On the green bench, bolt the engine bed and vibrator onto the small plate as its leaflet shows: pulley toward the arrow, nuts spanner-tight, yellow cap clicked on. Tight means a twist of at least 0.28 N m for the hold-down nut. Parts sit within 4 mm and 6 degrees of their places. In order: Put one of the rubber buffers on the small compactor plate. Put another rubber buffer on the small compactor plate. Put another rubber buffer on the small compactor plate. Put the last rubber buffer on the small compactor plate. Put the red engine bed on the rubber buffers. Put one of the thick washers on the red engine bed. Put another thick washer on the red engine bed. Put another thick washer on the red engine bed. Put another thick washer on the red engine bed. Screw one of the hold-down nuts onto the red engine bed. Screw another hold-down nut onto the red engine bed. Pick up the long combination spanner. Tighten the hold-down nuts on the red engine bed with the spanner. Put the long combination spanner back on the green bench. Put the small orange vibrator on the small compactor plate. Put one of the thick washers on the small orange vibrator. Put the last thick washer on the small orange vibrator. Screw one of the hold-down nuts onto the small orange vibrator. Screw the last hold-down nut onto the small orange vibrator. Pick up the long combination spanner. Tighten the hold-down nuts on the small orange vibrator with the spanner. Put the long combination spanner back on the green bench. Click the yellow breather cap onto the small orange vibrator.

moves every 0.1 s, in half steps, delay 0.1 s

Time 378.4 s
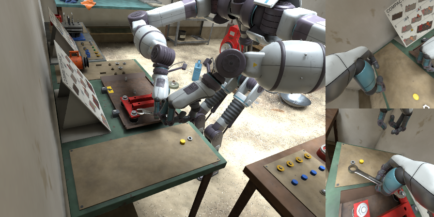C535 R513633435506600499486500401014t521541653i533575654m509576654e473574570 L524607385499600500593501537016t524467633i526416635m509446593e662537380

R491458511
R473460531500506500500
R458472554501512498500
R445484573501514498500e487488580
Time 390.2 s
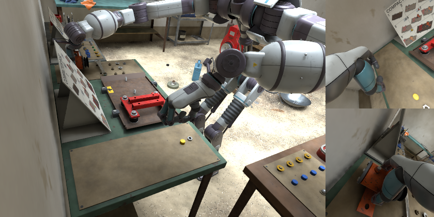C535 R379639544500600500456500590090t521503653i534613655m509614655e469566603 L524607385499600500593501537016t524467633i526416635m509446593e662537380

Rt500505500i500495500m500495500
Rt500505500i500495500m500495500
Rt500505500i500495500m500495500
Rt500504500i500495500m500495500
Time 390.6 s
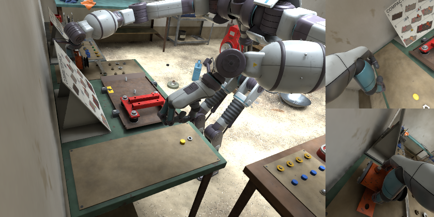C535 R379639544500600500456500590077t521509653i533606655m509607655e469566603 L524607385499600500593501537016t524467633i526416635m509446593e662537380

Rt500504500i500499500m500495500
R500500500t500504500m501500500
Rt500506500i500497500m500497499
Rt501519498i499489499m500491498
Rt502532495i499483498m499484496
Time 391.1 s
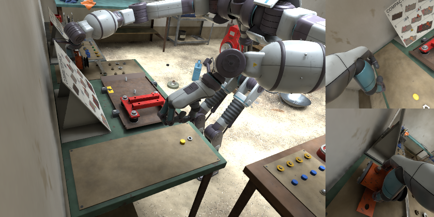C535 R379639545500600500456500590069t521514653i534603655m509604654e469566603 L524607385499600500593501537016t524467633i526416635m509446593e662537380

Rt502535494i499482498m499482496
Rt503536493i499480498m499481496
hold
hold
Rt503536493
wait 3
R500496500
hold
hold
R500490500
R500484500
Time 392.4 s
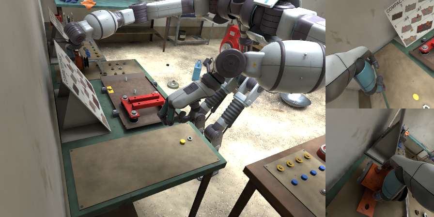C535 R379640545501600499456501590065t521515653i534601654m509601654e469567603 L524607385499600500593501537016t524467633i526416635m509446593e662537380

R501476498
R501468498
R501460498
R501450498
